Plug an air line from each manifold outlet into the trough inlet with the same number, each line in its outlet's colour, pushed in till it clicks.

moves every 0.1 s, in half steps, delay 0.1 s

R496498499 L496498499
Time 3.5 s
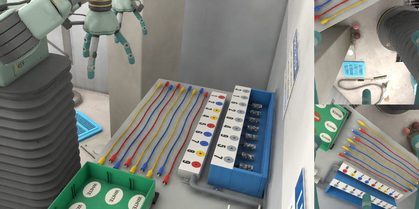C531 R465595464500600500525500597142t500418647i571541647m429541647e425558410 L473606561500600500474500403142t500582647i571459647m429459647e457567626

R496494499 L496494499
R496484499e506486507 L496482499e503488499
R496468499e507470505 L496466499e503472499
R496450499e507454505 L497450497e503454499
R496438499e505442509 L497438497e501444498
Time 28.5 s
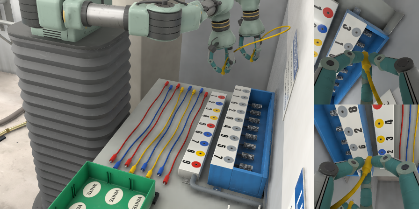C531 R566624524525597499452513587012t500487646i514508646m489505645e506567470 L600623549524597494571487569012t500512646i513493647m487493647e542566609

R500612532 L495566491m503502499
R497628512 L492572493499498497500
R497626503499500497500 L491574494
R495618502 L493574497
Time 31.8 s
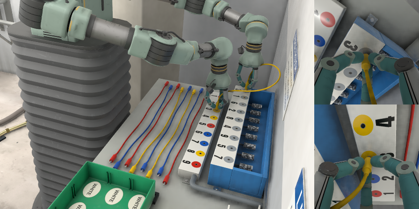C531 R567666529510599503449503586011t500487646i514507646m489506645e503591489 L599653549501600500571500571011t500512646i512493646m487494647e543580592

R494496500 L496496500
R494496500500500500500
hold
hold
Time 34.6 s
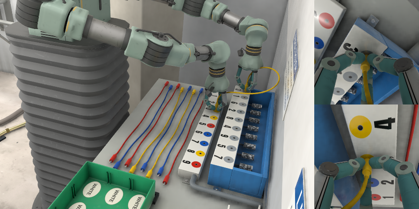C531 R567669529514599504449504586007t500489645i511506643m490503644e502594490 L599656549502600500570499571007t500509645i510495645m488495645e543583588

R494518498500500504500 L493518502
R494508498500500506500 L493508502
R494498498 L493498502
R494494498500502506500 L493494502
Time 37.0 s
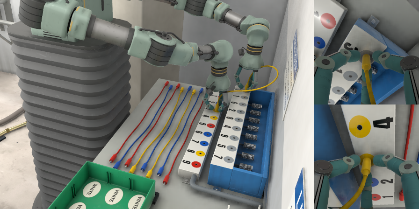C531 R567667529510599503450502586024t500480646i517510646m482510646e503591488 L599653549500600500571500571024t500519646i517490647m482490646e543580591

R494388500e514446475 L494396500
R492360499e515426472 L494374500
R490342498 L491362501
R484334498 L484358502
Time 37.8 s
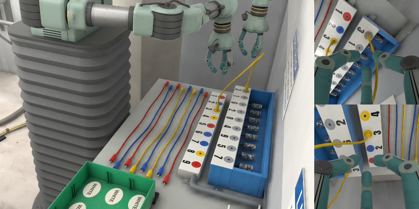C531 R561622528510600503448503585024t500480647i517510646m482510646e506564473 L594614551501600501572499569024t500519646i517490647m483490646e543555604

R398496436487460516500 L359496565515552510500
R400522426483450521500 L348522569521564512500
R403532423482448523500 L348532569522570515500
R397538419482448523500 L361542564524568516500
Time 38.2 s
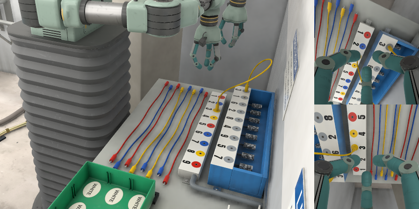C531 R544621518501600496429503570024t500480647i517510646m482510646e503560460 L570613562497599511589497545024t500519646i517490647m483490646e538552620

R387542415483450521500 L378550559525564514500
R376548411486452520500 L394560551525562514500
R371552408486454520500e465516424 L404568548525560514500
R369556408486456520500e463520425 L412572545525558512500
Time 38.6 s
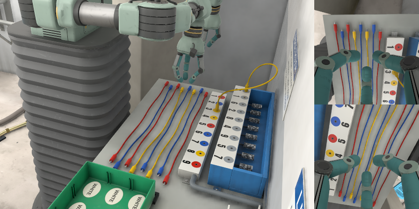C531 R525629503491599485411499546024t500480647i517510646m482510646e498561447 L550622573497596526600501508024t500519646i517490647m483490646e537554626

R367558407484456519500e462522432 L413572546525556512500e507518494
R366556409485456518500 L413570546525556512500e511526477
R366556409485456518500 L413570546527556513500e515534472
R366556409486458518500 L413572546527556513500e518542460
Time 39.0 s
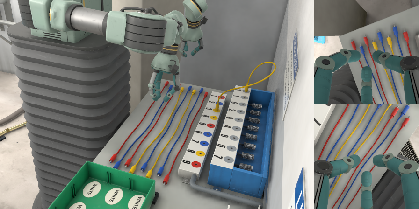C531 R502639486487595473403492522024t500480647i517510646m482510646e491564436 L536634582502591541596510474024t500519646i517490647m483490646e538558623

R366558409486458520500 L413572546526556510500
R370556410486458518500 L415572546523554511500t500501500
R375558414486458518500 L418572545522552511500
R395568429489468513500 L433580545509540510500
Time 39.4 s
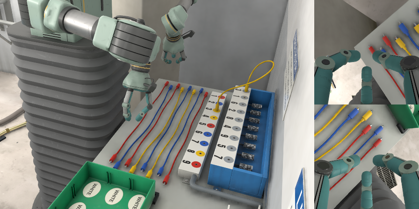C531 R479649471485591462402482497024t500480647i517510646m482510646e485568428 L521647590512584552582522447024t500520646i517490647m483490646e541567614

R417580448492478510500 L450586540496528511500
R448578469 L470580533486514509500
R468566483 L483566526484506509500
R486540492 L493540517488502504500
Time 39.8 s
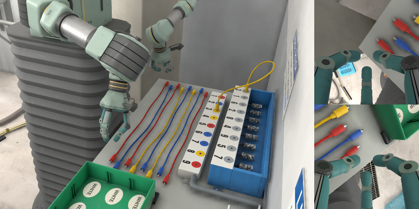C531 R466662461485589456404477486024t500480647i517510646m482510646e482578426 L513662597515586549571525434024t500520646i517490647m483490646e539577618

R493518497
hold
hold
hold
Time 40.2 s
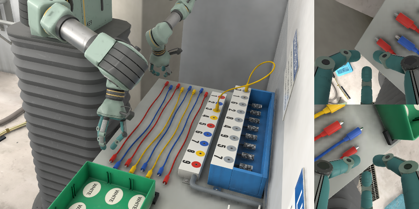C531 R465666461485588456404477486024t500480647i517510646m482510646e482580426 L513666598514588546570524433024t500520646i517490647m483490646e538578621

hold
R497498501
R499498502 L500498500
R499500502
R499500502 L500500500
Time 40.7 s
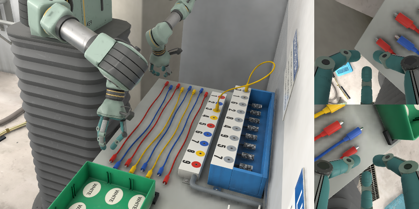C531 R465666461485589456404477486024t500480647i517510646m482510646e482580427 L513666598514588545570524433024t500520646i517490647m483490646e538578622

hold
hold
hold
R503506499499500497500 L506506502
R509518499498500495500 L514518503
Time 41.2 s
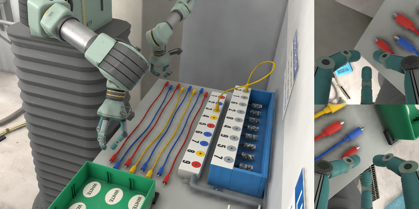C531 R465666461485589456404477486024t500480647i517510646m482510646e482580427 L514666598514588545570524433024t500520646i517490647m483490646e538578622

R516532498497500492500 L526534506499502502500
R520540497495500490500 L532544506
R519540497 L528544505497502501500
R512534498496500494500 L516538502498502499500
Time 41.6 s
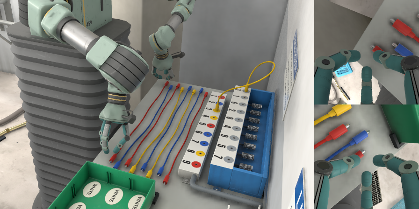C531 R468672461489588454403481486024t500480647i517510646m482510646e483584429 L518672599514588545569524432024t500520646i517490647m483490646e537581623

R503524499494500498500 L502526501503500499500
R497516503493502502500 L491516501508498497500
R493510506487504506500 L483508500515494495500
R491504507483506511500 L476502501519492495500
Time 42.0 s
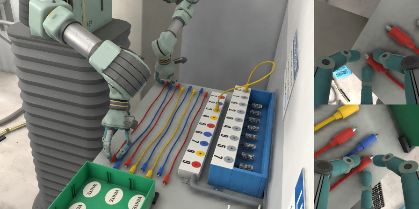C531 R469676461489587451403481488024t500480647i517510646m482510646e485588432 L519677599514587547570525433024t500520646i517490647m483490646e537584620

R491502507480508514500 L471502502524490494500t500501501
R488500508479508515500 L471502504526490495500
R488502508477508515500m499500501 L471502502527490496500t500502502
R488502508477506515500 L469502503527488496500m499499501
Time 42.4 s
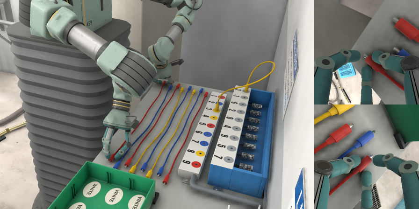C531 R468677462481579442404472495023t500481646i517510646m483510646e489591440 L515677600515580559574530440022t500518645i517490647m484490646e539589610

R488502508477508515500m499500501 L469502503526488495500t500503502
R488502508480508514500t500499501 L471502504526490495500
R491504505480506514500 L478504502523492496500t500504502
R497504503481504510500t500498501 L485504500523494496500t500504502
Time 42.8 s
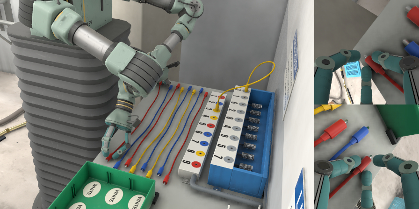C531 R467677463472569433406465503022t500481646i517510646m484510647e493594448 L511677600513569571579536450023t500518646i517490647m483490647e539594600

R497502501484502509500m498500500 L491504494519496497500m499500500
R497502501489500506500m498500501 L494502487515498500500t500505502
R498502499491500505500t500497502m497500501 L494502483511500500500m499501500
R498502499494500504500t500496502 L495502479
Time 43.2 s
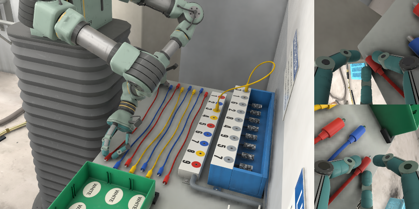C531 R467677463468561427408461507022t500482646i517510646m484510646e495596453 L510677599512561578581539457023t500518646i517490647m483490647e539597593

Lt500506502
Rt500502501i497498500m502498500 L498502488t500499501i496502500m503503500
Rt500504500m504497500 L498502495500500500500t500496501i496503500m504503500
Ri496498500 Li496503500m504503500
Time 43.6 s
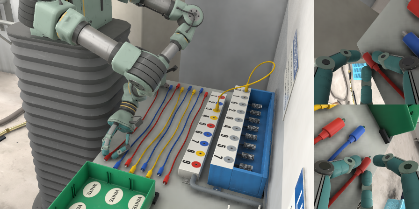C531 R467677463467559426409460508020t500483647i516509646m484509647e495597455 L510677597513559580581540457019t500517646i516491647m485491647e538598590

Ri499499499m502499499 Lt500498499i496502498m503503498
Rt500502499i497498499m503497498 L497500501i496502498m504503498
R498500499t500502499 Lt500497498i495503498m505505497
Rt500503499i497498499m504497498
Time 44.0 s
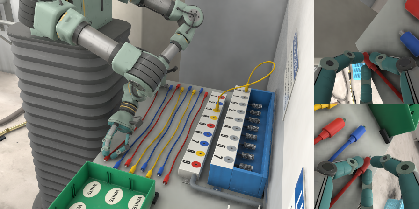C531 R467677463467559426409460508014t500486646i513507646m487509646e495597454 L510677597513559580581540457013t500514646i511494645m487491646e538598590

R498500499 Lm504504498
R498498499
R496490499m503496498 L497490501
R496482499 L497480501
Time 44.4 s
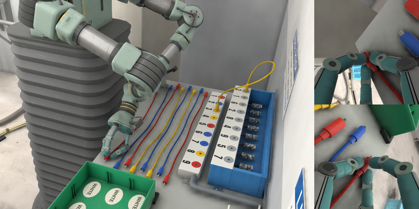C531 R467677463467559426409460508012t500486646i511506645m487509646e495597454 L510677597513559580581540457010t500514646i508496645m487491646e538598590

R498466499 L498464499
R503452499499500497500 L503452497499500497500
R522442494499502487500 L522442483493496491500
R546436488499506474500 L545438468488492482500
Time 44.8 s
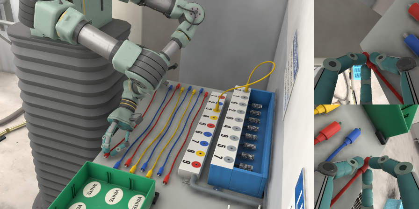C531 R467671463468559426409460508012t500486646i511506645m487509646e496591453 L510671597513560579581539457010t500514646i508496644m488491646e540593591

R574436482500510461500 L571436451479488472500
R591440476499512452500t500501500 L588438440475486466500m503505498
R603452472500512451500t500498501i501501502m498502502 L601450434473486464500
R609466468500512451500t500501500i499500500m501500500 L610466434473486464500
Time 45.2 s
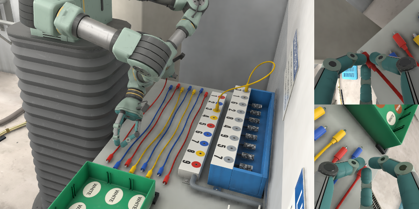C531 R480661460478565428403482514008t500488646i511506645m490505644e497577447 L523661588518567572589521459010t500514646i508496644m488491646e543579593

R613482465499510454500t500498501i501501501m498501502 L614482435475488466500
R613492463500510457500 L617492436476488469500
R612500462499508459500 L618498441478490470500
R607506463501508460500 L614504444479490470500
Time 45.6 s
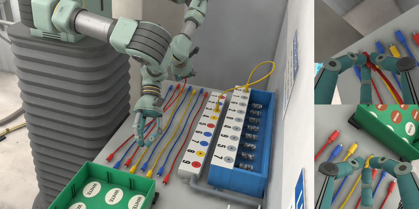C531 R500659454491569429402508520011t500487646i511507646m488507646e496571444 L543659577526573564594497465010t500514646i508496644m488491646e544574593

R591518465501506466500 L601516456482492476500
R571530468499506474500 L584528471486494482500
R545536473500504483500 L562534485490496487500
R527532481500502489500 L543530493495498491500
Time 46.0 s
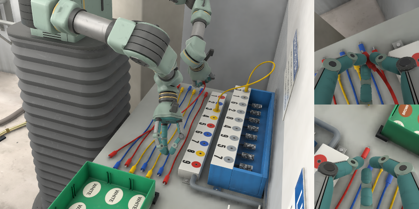C531 R516663448501570429407526525011t500486647i512507646m488507647e494574442 L561662569533575558594481471010t500514646i508496644m488491646e544577592

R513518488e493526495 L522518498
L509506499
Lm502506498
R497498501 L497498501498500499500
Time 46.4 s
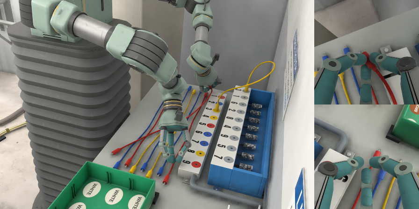C531 R519666446503570429408530525011t500486647i512507646m488507647e494577441 L565666569534575557594478472010t500514646i508496644m488491646e543579591

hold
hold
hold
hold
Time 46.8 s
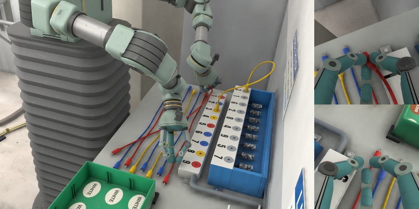C531 R519666446503570429408530525011t500486647i512507646m488507647e494577441 L565666569534575557594478472010t500514646i508496644m487492646e543579592

hold
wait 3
R482498508504500501500t500494500i506503501m495503500
R463498518508500507500
R436496531516500515500
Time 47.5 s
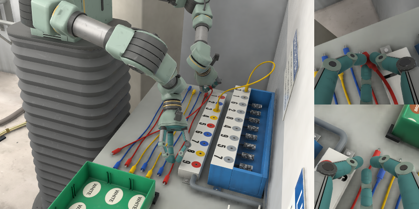C531 R517666447502571430407528526019t500482647i515509647m485508647e493577441 L565666569534575557594478472010t500514646i508496644m487492646e543579592

R417496541521500519500i502501500
R406496547524500522500m499501500
R401498549525502523500
R401496549525502525500
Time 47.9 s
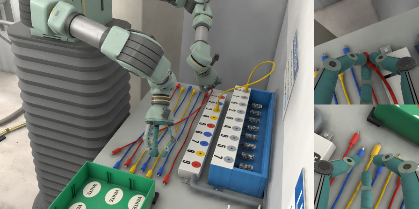C531 R502666455493580440405513528023t500480647i517510647m483510647e490577436 L565666569534575557594478472010t500514646i508496644m487492646e543579592

R401498549525502525500
R401496549525500525500
R401498549527500525500
R401498549527502525500
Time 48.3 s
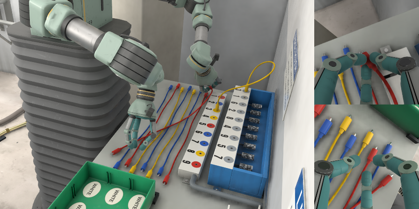C531 R485666464481586452404495529023t500480647i517510647m483510647e486581432 L565666569534575557594478472010t500514646i508496644m487492646e543579592

R406498547525502523500
R417498541521502519500
R436498531516500515500
R460498519509500510500
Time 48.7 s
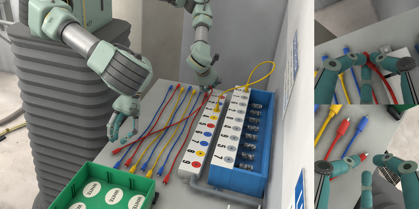C531 R470666471470588464406480528024t500480647i517510647m483510647e482587429 L565666569534575557594478472010t500514646i508496644m487492646e543579592

hold
hold
hold
R503508497
R509520493500502500500
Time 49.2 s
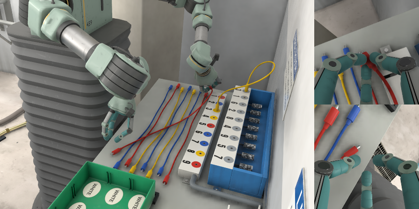C531 R468666473468588466407477527024t500480647i517510647m483510647e481588429 L565666569534575557594478472010t500514646i508496644m487492646e543579592

R514538486
R517546485502504501500
R513544488
R509534493500502500500
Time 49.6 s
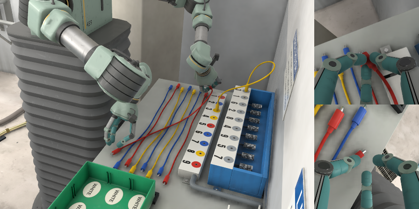C531 R471673471467588466407476529024t500480647i517510647m483510647e480591428 L565666569534575557594478472010t500514646i508496644m487492646e543579592

R502522501496504505500
R494514509492506510500
R491508518485510516500
R487504523481512521500
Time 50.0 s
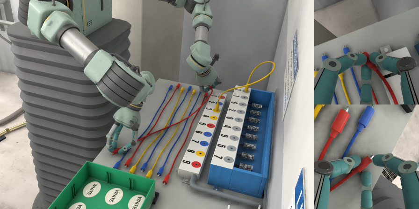C531 R471677470463586465409474532023t500481646i517510647m483510646e481594431 L565666569534575557594478472010t500514646i508496644m487492646e543579592

R486504525480514524500t500498501
R484504524479514526500
R484504524479514526500t500496502
R485504522479512526500m498500501
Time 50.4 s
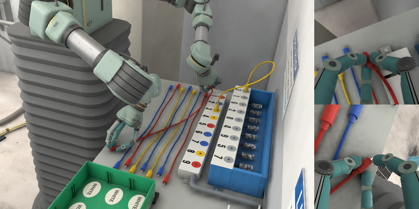C531 R469677474449575458416467543022t500482646i517510647m484510646e487597441 L565666569534575557594478472010t500514646i508496644m487492646e543579592

R492504516481510527500t500495502
R496504511482506525500t500501502i496498500m502498501
R498504506489504517500t500503501i495497500m504498500
R495504502t500504501m504497500
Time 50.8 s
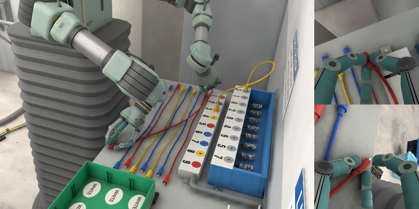C531 R468677477436561453424461552019t500483647i516509647m485509647e491600450 L565666569534575557594478472010t500514646i508496644m487492646e543579592

R494502498499500504500t500502499i496498498m504497498
R494502498t500501499i497498498m504496498
Rt500503499i496498498m505495497
R496498499i497498499
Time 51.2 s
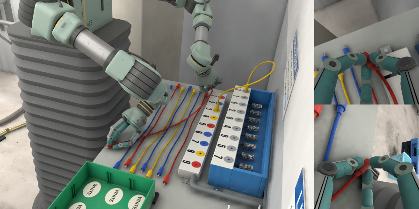C531 R468677477435559452425460553012t500486646i511506645m487509647e491601450 L565666569534575557594478472010t500514646i508496644m487492646e543579592

R496492499
R496484499
R496470499
R501456498501500498500
